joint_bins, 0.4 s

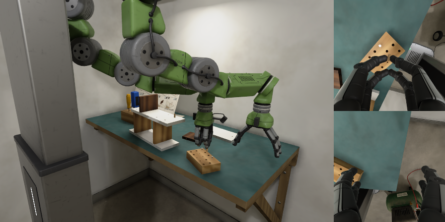R joints 16 -1 60 28 34 -105 99, 528 -325 131, 0 1 -100, 14 -99 -1, 126, tips 18 -79 144, 18 79 144, -18 79 143, -18 -79 144. L joints -44 9 42 36 146 105 -151, 435 -138 114, 1 0 -100, -95 -31 -1, 3, tips 18 8 146, 18 -12 147, -18 -7 146, -18 5 146. Torso joints 833. Base. Camera -261 -629 503, 67 69 -28, 72 -70 0

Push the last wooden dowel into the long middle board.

128 130 121 134 129 127 128 255 128 128 128 128 128 128 128 128 128 128 128 128 144 93 160 146 114 152 132 0 128 128 128 128 128 128 128 128 128 128 128 128 130 128 128 128
